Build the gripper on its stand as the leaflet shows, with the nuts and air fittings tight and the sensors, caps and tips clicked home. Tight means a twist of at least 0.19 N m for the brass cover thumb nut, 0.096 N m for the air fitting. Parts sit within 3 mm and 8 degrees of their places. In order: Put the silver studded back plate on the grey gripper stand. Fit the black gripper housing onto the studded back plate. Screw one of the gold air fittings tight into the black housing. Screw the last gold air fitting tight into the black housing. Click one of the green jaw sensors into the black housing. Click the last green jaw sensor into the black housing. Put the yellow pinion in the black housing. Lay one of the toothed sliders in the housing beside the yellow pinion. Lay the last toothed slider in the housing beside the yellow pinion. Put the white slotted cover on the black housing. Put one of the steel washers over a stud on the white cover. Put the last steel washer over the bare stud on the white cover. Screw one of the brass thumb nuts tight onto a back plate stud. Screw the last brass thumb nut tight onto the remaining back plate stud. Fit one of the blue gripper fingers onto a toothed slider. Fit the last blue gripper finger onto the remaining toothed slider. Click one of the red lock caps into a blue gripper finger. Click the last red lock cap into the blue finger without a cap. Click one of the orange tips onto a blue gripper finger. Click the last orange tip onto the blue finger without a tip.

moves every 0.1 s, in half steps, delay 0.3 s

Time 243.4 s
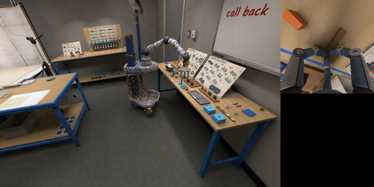C532 R620672589501600500598499518012t500486632i513507632m488507632e576566644

R490430525
R480434552
R471446579
R463464600501502502500
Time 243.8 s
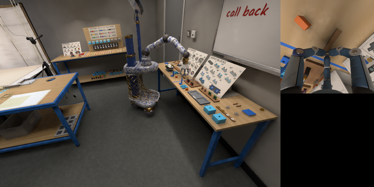C532 R619663591501600500598499518012t500486632i512507633m488507632e575562647

R456478612
R455484617
R455484617500500504500
R455484617500502504500e449456566
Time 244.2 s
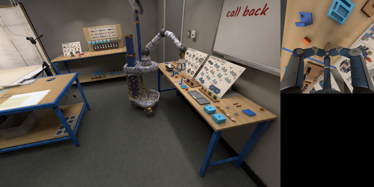C532 R613652609501600499599499517012t500486632i512507633m488507632e567547659

R455484617e445460560
R453484618e439462549
R453484618
R455484617502502503500
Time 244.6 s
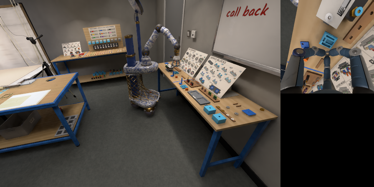C532 R604649635500600499599500516012t500486632i512507633m488507632e556534674

R455486614
R458492608
R461500597
R473514566
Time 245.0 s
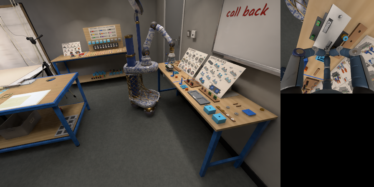C532 R594645661500600499599500515012t500486632i512507633m488507632e541526683

R487522536501502502500
R495516515
hold
hold
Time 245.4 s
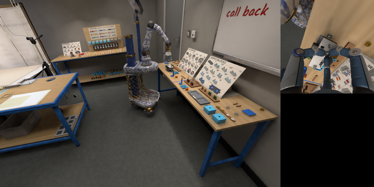C532 R587647678500600499599501515012t500486632i512507633m488507632e532523686

hold
hold
Ri496497497m505498497
hold
hold
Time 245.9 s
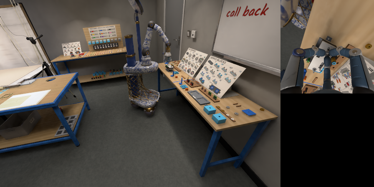C532 R587648679499600499599501514012t500486632i512507633m488507632e534524687

R503510501
R506518501502500499500
R504516500
R502510499
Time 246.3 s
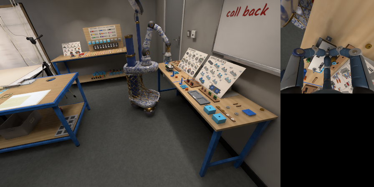C532 R587648679499600499599501514012t500486632i512507633m488507632e534524687

R502506499
R503504498
R501504497
R500504500
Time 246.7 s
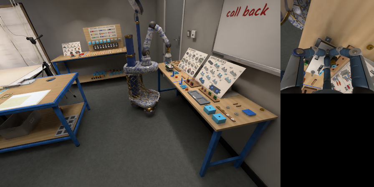C532 R588651679499600500599501514012t500486632i513507633m488507632e537525688

R500504500
hold
hold
hold
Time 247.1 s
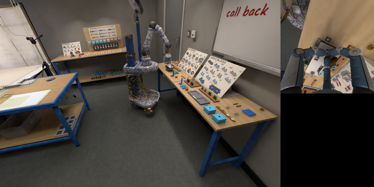C532 R588652679500600500599500514012t500486632i513507633m488507632e538526688

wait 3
R500508500
R498516501
R498516501
R500510500
hold
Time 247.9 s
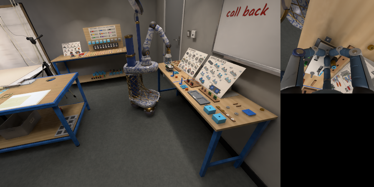C532 R588653679500600500599500514012t500486632i513507633m488507632e539526689

hold
hold
hold
hold
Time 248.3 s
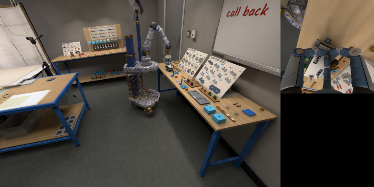C532 R588656679500600500599500514012t500486632i513507633m488507632e541527689

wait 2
Rt500501499i498498498m502499498
Rt500499500i499500500m501500500
Ri501501500m499501500
Rt500498500i502501500m498501500
Rt500497500i503502500m497502500
Rt500496500i504502500m496502500
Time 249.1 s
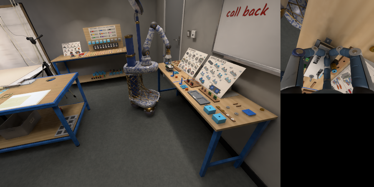C532 R588656679500600500599500514012t500486632i513506633m488507632e541527689

hold
hold
Ri500501500
hold
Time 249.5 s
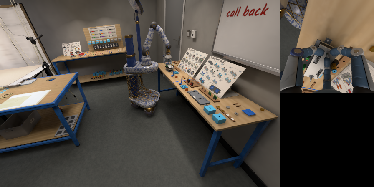C532 R588656679500600500599500514020t500482632i516508632m485508632e541527689

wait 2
R500488500
R500472500500498500500
R499452498500494500500
R499430498500486500500
R500430500500482500500
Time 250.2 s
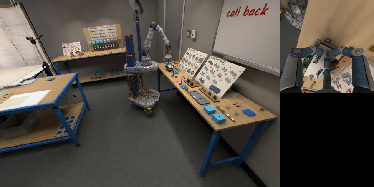C532 R588655679500600500599500514022t500481632i516510633m484509632e540526689

R500448500500484500500
R500468500500488500500
hold
hold
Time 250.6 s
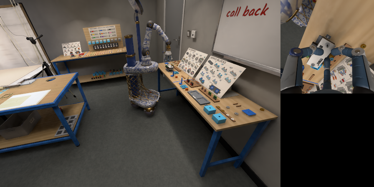C532 R588642679500600500597500523022t500481632i516510633m484509632e529522684

hold
Rt500497503i502501503m498502503
Rt500485511i514508511m486508511
Rt500465516i533519517m467520517
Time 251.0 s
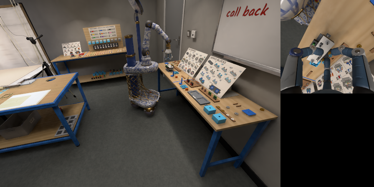C532 R588638679500600500596500528022t500481632i516510633m484509632e526522683

Rt500449511i546527511m454527511
Rt500458503i541523502m459524502
Rt500472498
Rt500487498
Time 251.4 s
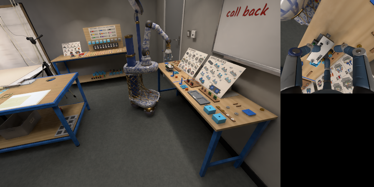C532 R588638679500600500596500528055t500465644i530518644m470517644e526522683

Ri503502499
Rm499500500
R504494502500498500500
R511482510500494500500
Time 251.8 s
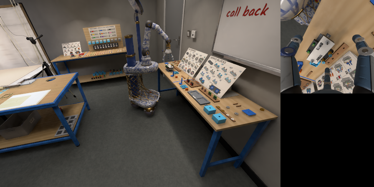C532 R588638679500600500596500528142t500420647i570540647m430541647e526522683

R521486520500488500500t500506500i495497500m506497500
R535506530500482500500t500512500i490494500m511494500
R544522537500478500500t500511500i490494500m510494500
R546524537500478500500t500509500i491495500m510494500
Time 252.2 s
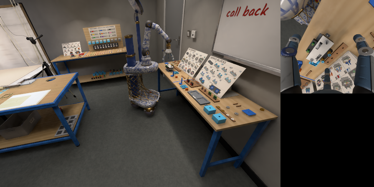C532 R589636680500600500595500530142t500418647i571541647m429541646e525522683

R545522536500478500500t500506500i491495500m510494500e547520535
R545524538502478499500t500505500i491494500m510494500
R545524538501478497500t500505500i491495500m510494500
R545522536501478497500t500507500i491495500m510494500
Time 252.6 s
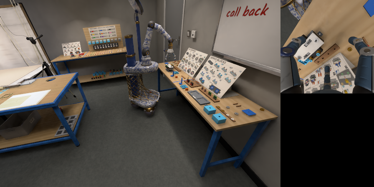C532 R598639687499600500590501544122t500431647i560534647m441534647e535524688

R545522538502476499500t500508500i490495500m510494500
R545524538502476499500t500508500i490494500m510494500
R544524537501478497500t500508500i490494500m510494500
R544522537499478498500t500509500i490494500m511494500
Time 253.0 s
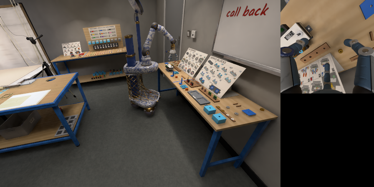C532 R608644695500600500581501559099t500438647i549528647m453527647e545530695

R546522537499476498500t500509500i489494500m511494500
R547524535502476499500t500509500i489494500m511494500
R542522514502482499500t500512500i490494500m505497500
R535518481501490497500t500513500i495497500m505498500
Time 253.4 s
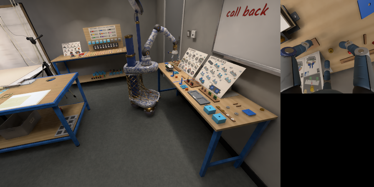C532 R618650703499600499569501573074t500449647i537521647m465520647e555536699

R526520470501494497500t500513500i496498500
R520526483t500503499i496497499m505497499
R512524497t500505498i492495497m508495497
R504512500t500502499i499499499m500499499
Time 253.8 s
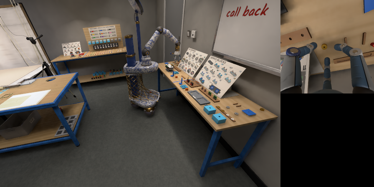C532 R628655706499600499558501581049t500463647i525515647m474515647e563542700

Rt500506499i497498499m502498499
Rt500506499i496498499m503498499
hold
Rt500498501i504502501m497502501
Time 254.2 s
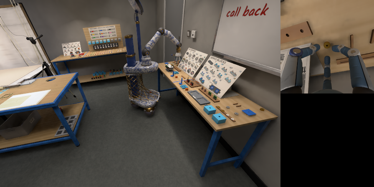C532 R631659703500600500557500582034t500470646i520511645m481511645e566546700

Rt500498502i506504502m494504502
hold
hold
R500512500
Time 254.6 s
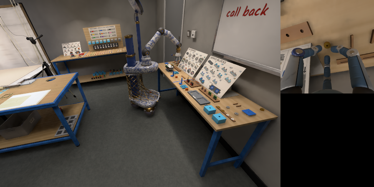C532 R630659703500600500557500582028t500475645i518510645m482510645e566545700

R498526501
R497536499
R499538498t500504499i498498500m502499500
R499530498t500510499i493496500m507496500
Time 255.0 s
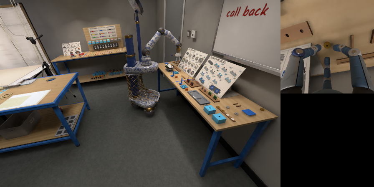C532 R630660703500600500557500582038t500473647i523514647m477514646e567546700

R500520500t500512500i490494500m510494500
R500508500t500502500i495497500m505497500
Rt500503499i495497498m505497498
R499500498t500504497i494496496m506496496
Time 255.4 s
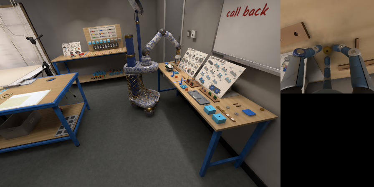C532 R630668703500600500557500582032t500477646i521512647m478512647e570549700

hold
Rt500506498i493497497m507497497
hold
hold
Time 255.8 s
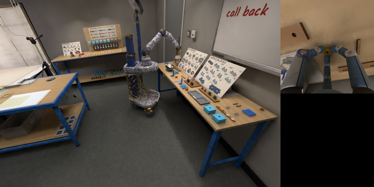C532 R630669703500600500557500582021t500482646i516508646m484509646e570550700

Rm507495497
Ri492496497
hold
hold
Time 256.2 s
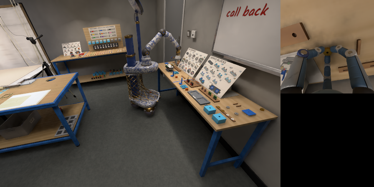C532 R630669703500600500557500582020t500483646i516509646m484510646e570550700

R500480500e491492505
R500458500e482482504
R498438501
R496428505500498500500
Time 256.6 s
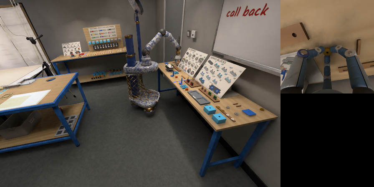C532 R630669703500600500557500582020t500483646i515508646m484509646e570550700

R483440510500484500500
R469462507500466500500
R455472464498440501500
R445474414498418501500
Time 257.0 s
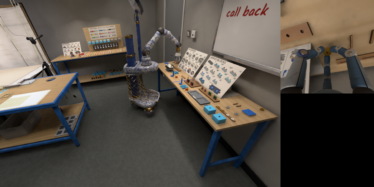C532 R630657704501600500557500582020t500483646i515508646m484509646e564544700

R442474390498410501500
R441474388498408501500
R442472390498406501500
R441472388498406501500
